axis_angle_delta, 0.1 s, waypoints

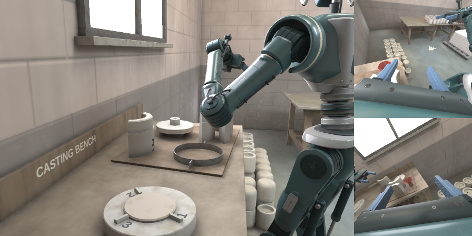R 278 -388 385, 82 52 -22, 48 -85 -20, 110. L 363 94 355, 21 -89 -41, -98 -18 -10, 77. Base. Camera -453 1074 434, 76 -60 -23, -62 -79 1

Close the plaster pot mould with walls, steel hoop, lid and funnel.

right position: 0.0 0.0 0.0
left position: 1.1 -0.2 -1.2; rotation: 0.79 0.28 0.55 5.5; gripper: 5.0
base: 0.0 0.0 0.0
